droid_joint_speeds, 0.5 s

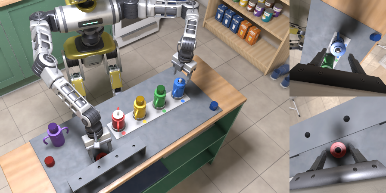R joints 95 6 -125 43 -70 53 26, 664 -104 57, 34 5 -94, 15 -99 0, 73. L joints 98 69 -91 100 -86 95 149, 428 359 161, 0 -1 -100, 89 46 -1, 70. Torso joints 391. Base. Camera 1234 -151 1185, -57 23 -79, 33 94 4

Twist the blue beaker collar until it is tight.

[0.00, 0.00, 0.00, 0.01, 0.00, 0.00, 0.00, 0.34, -0.11, 0.02, -0.03, 0.04, -0.09, -0.13, 0.33, 0.36, 0.000, 0.000, 0.000, 0.000]
